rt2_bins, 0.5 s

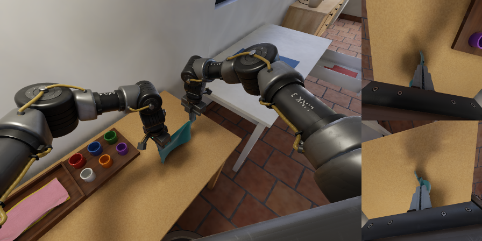R 641 -184 921, -1 1 -100, -81 -59 0, 2. L 513 -7 923, 2 -4 -100, 81 59 0, 2. Base. Head -12 50. Camera 127 -16 1546, 63 -13 -77, -21 -98 0

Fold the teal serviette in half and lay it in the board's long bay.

0 147 142 180 128 128 128 251 148 142 181 128 128 128 255 128 128 128 128 128
